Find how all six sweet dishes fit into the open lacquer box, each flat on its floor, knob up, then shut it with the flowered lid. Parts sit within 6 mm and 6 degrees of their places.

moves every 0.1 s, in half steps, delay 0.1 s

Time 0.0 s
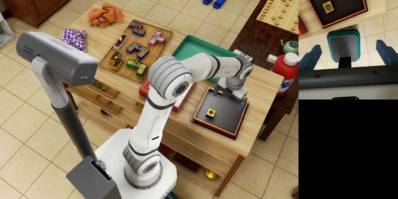C557 R578760415499600500573501431110e511655369

hold
B500500502
B500500506
B500500514
B500500524
B500500534
R498500501 B500501543
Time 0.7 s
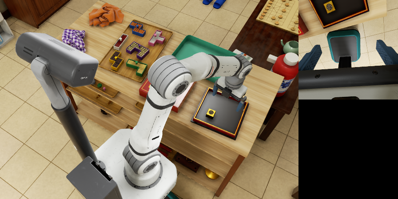C557 R577760416499600500574501433110e510656369

B500501552
R499500502 B500501561
B501502569
B501503577
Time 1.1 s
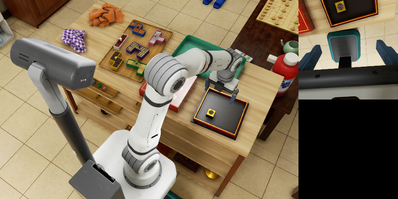C557 R568760426499600500581501441110e507656373

R498500501 B501503585
B501504593
B501505600
B500506605
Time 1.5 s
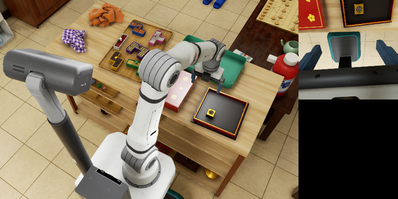C557 R553760440499600500590501456110e502655378

R499500502500498500500 B499506611
B500509613
B501511615
B499509620
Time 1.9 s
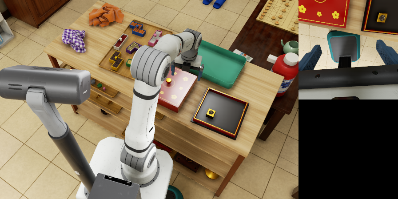C557 R533760453499600500597501475110e496655381

B501512623
B503516615
B502514616
B502514621
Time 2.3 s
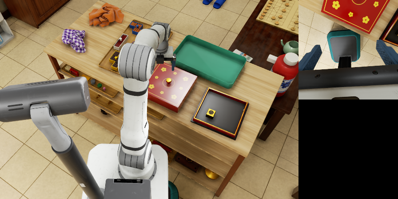C557 R503760464500600499600500500110e487655384

B508520611
B507520599
B502512586
B502516589
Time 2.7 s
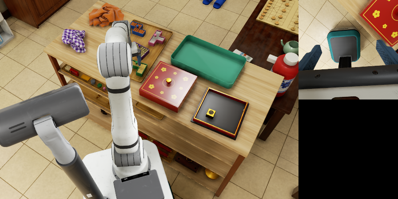C557 R464761467501600499595500530110e474656385

B502521583
B500518586
B500519589
B504525574
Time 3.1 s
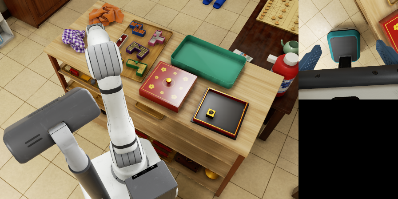C557 R438760460500600499584501554110e463655383

R480506503 B502523561
R503502503 B500520556
B499523553
R494502498500502500500 B498525548
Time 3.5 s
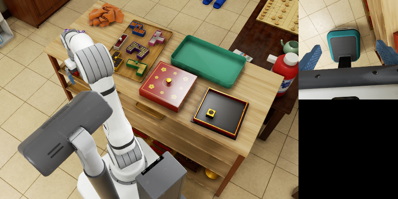C557 R418760452499600499574501568110e456655382

B496524551
R511496499 B498526549
B500528532
R489504501 B498527519
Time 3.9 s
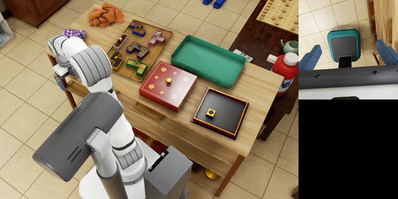C557 R406760445499600499566501575110e453655380

B496527514
R508496500
hold
hold
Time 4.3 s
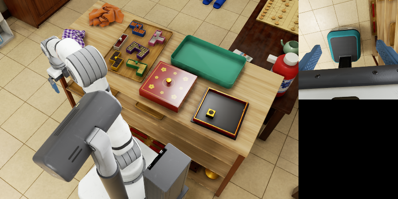C557 R401760443500600499564501577110e452655380

hold
hold
hold
hold
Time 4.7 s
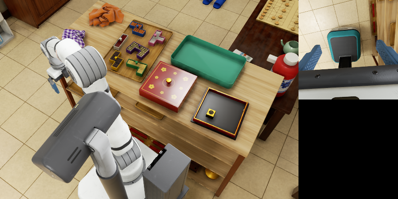C557 R401760443500600499564501577110e452655379

B501500500
B505500502
B511500506
B517500513
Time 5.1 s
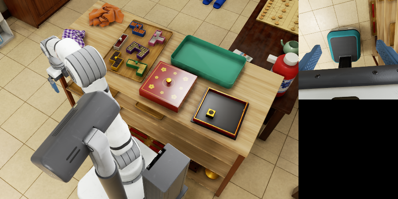C557 R400760444500600499564501577110e451655380

B526501514
B533501517
B540500518
B545500521
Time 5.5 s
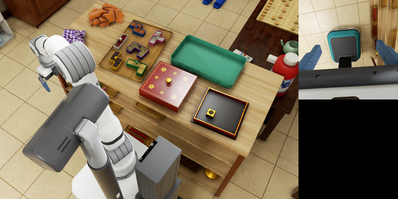C557 R388760446500600499560501580110e441655385

B549501525
R498500499 B551501529
B552501530
B551502529
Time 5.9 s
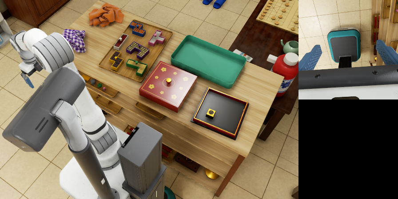C557 R366760452500600499555501584110e423655394

B550502528
B547503525
B542503521
B536503516
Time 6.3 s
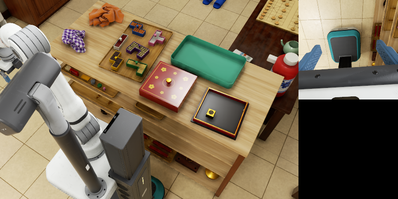C557 R342760455500600499548501588110e404655403

B530504508
R502500501 B523505504
B515505500
hold
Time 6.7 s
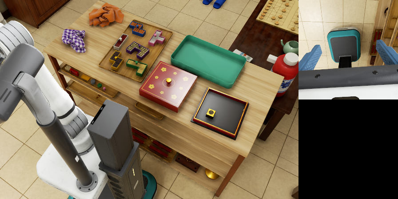C557 R327760457500600499543501590110e391655407

B502505494
B502505489
B503505481
B503505471
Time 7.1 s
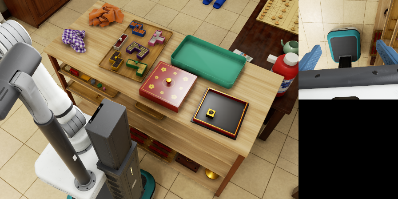C557 R325760458500600499544501590110e389655409

R502500501 B504505462
B506504454
B508504445
R499500502 B508504433
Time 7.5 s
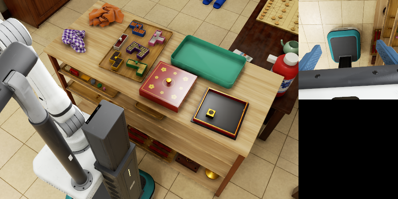C557 R329760465500600499549501587110e389655412

B509503424
B510502416
R499502502 B511501408
B512500400
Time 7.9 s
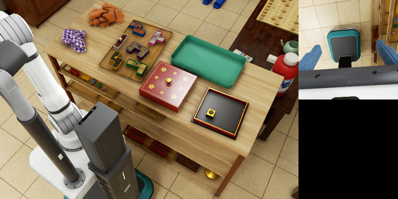C557 R337760479500600499561501580110e390655418

R502500501 B513499394
R502498501500502500500 B515497387
R501500502 B516496381
B515496375
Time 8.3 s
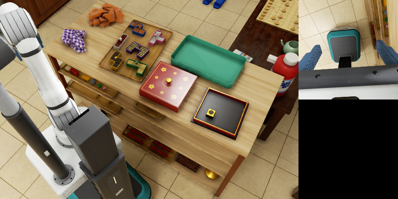C557 R353760497500600499575501566110e393655427

B515494375
B516491380
B516489382
B514491381
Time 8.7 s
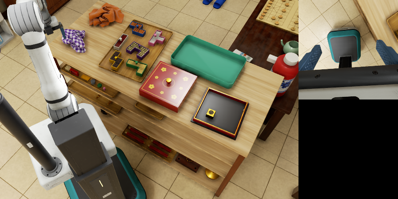C557 R376760512500600500589501546110e397655434

B517486385
B520481401
B516486408
B515486408
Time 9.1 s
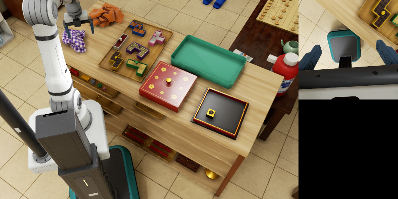C557 R416761526499600498599501513110e409656444

B519479424
B515480422
R498500499 B512483420
B513477429
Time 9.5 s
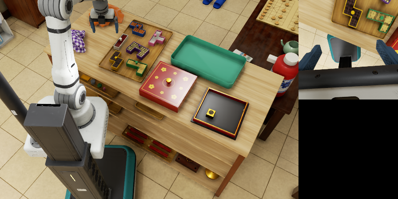C557 R444761527499600499599501487110e417656450

R507504506 B512474432
B509477429
B509474431
B509469444
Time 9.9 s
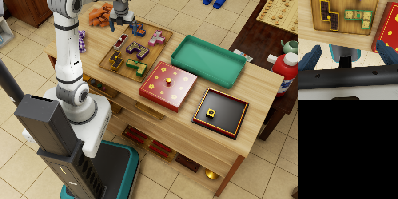C557 R465760523499600500595500468110e426655454

B506471446
B504471446
B506467460
B504467466
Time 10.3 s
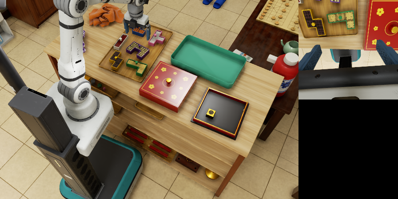C557 R481759518500600500589500455110e431655455

R499502502500498500500 B501467471
B500466478
B499464484
B499464484
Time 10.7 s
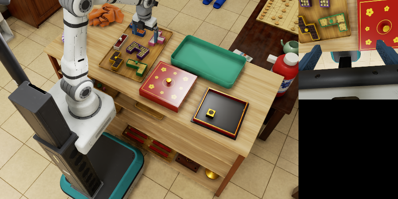C557 R490760515499600500586501448110e435655456

hold
hold
hold
hold
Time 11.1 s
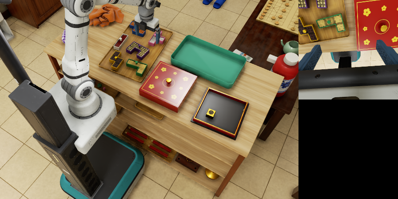C557 R492760514499600500585501447110e435655456

hold
R486518521500494500460 B500500500
R468536545500486500460
R454554566500478500460
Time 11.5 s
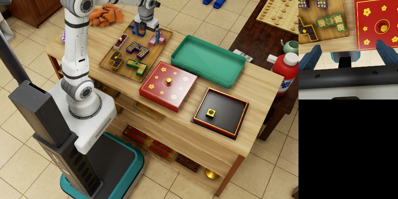C557 R491761515499600500586501448110e436656457

R447562576500474500460
R444566578500470500460
R443566581500466500460
R443566581502464501460
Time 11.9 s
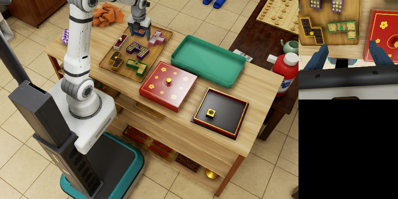C557 R481773530500600499593500464077e438660468

R443566581502464501468
R443566581502464501500
R443566581502464501500
R443566581502464501500
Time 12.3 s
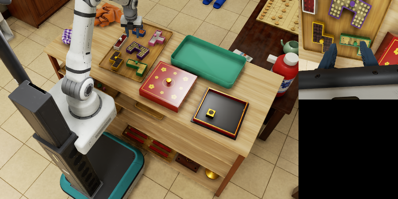C557 R468789548500600499600500492037e438669488

R444566579502464501500
R443566581502466501500
R444566579500468500500
R448560572500474500500
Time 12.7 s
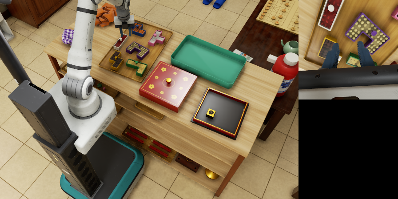C557 R458801563500600500599500514036e437677499

R455552562502480501500
R468538545502486501500
R481528528502492499500
R492514512
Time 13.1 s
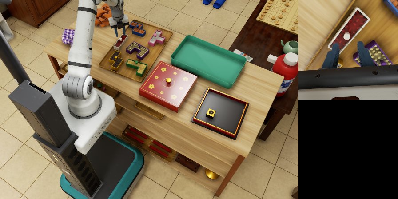C557 R448813576500600499595500530036e433689512

hold
R500498500
R500500500
R500504500
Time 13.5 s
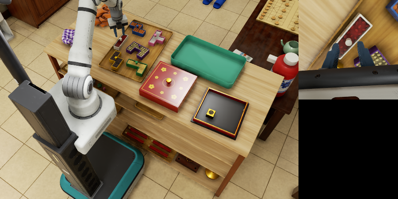C557 R448814577500600500595500530036e433689512

R501522498499498502500
R504540495
R504546495
R503536497
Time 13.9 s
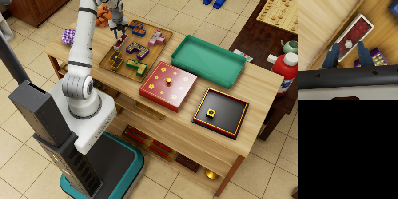C557 R448818577500600500595500531036e433692514

R501518498
hold
hold
hold
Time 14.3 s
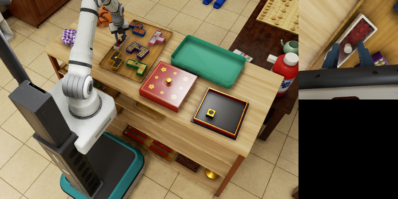C557 R448823577500600500595501531036e434694516

R500500500500500500464
hold
hold
hold
hold
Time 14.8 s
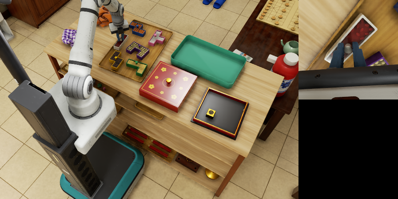C557 R448823577499600500595501531015e434695516

hold
R500482500
R500454500
R506424493500506500500
R515404484500516500500
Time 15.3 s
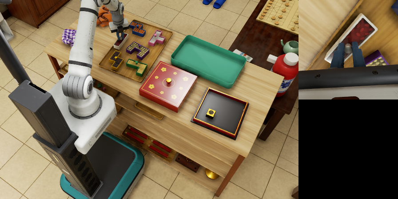C557 R448817577499600500595501531015e433690512

R534408468500530500500
R556430450500540500500
R573460434500546500500
R581482428500548500500
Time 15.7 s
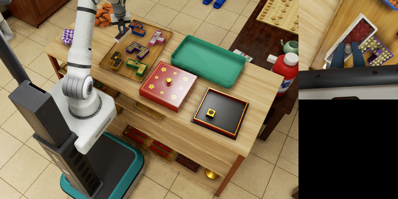C557 R457801569499600500600500509015e437679501

R584494426498552499500
R584498425498554499500
R586498425500556500500
R584498426500558500500
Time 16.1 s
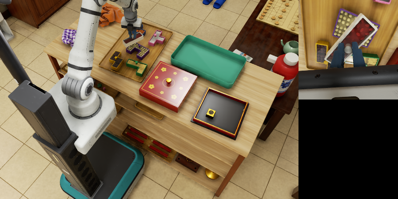C557 R474800554500600500596501472015e445675493

R581500430498558499500
R578500431498558499500
R576500432501556498500
R576498432501556498500
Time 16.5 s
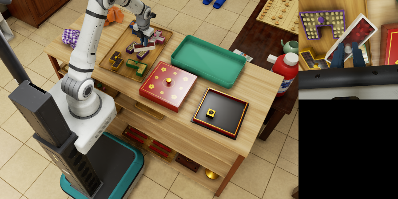C557 R488800541499600500579501439015e451674487

R573498434500558500500
R573498434500558500500
R573500434498558499500
R573500434498558499500
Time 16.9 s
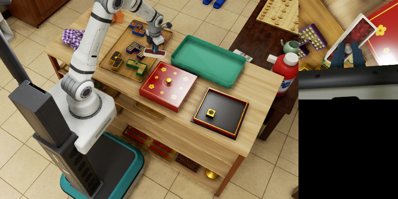C557 R503800527500600501548501412015e459673480

R573500436500558500500
R573498436500556500500
R575498434501556498500
R575498434499558498500
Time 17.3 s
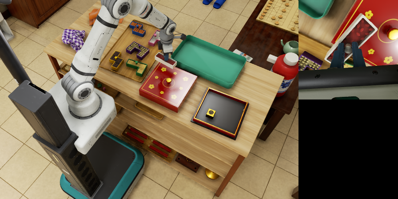C557 R520799512499600500504500400015e468675472

R576500432500558500500
R576498432500558500500
R578500431500558500500
R579498429498558499500
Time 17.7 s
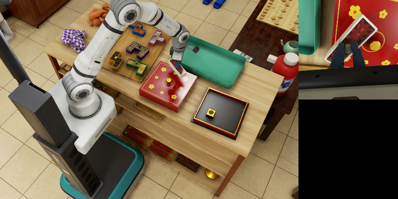C557 R534800500500600500468500405015e474677467

R581500428498556499500
R582498426501556498500
R584498425501554498500
R584498425501552498500
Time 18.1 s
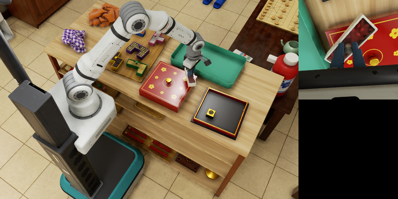C557 R551800485500600500433500426015e483682460

R584506426500550500500
R581518428500548500500
R570534439498540499500
R548552458499530498500
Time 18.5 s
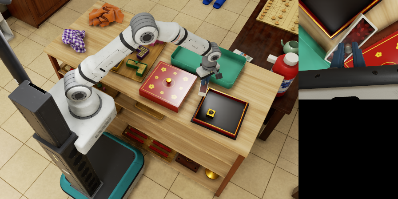C557 R568801470499600501411500455015e493690453

R525556478499520498500
R511548491
R503532497
hold
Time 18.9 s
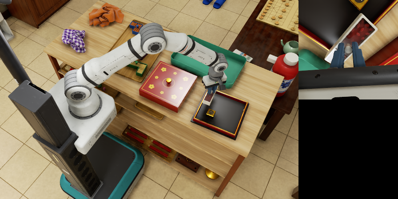C557 R575812464500600500405500470015e499699451

hold
hold
hold
R498502501
R497506503
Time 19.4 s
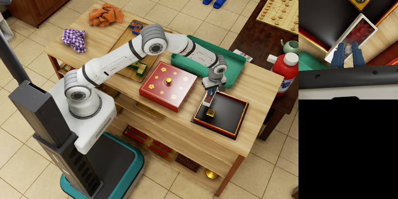C557 R575813463500600500405500469015e500700451

R497510503
R498510501502500501500
R498510499
R500510500
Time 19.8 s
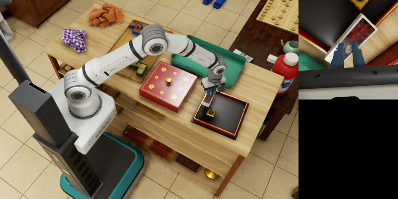C557 R574816464500600500405500469015e501701451

R500510500
R502510501
R500512500
R500512500
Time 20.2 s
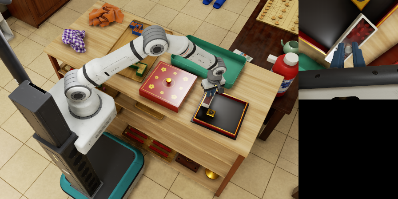C557 R574818464500600500405500469015e501702451

R498512499
R500510500
R500510500
R500510500
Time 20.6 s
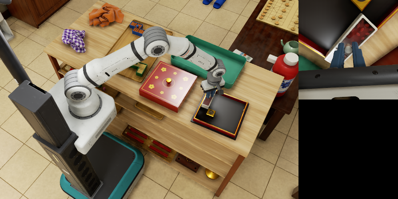C557 R574820464500600500405500469015e502703451

R500512500
R500508500
hold
hold
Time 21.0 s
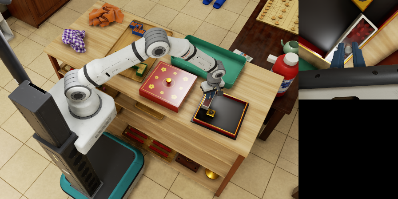C557 R574822464500600500405500469015e503705451

R498502499500500500521
hold
hold
hold
hold
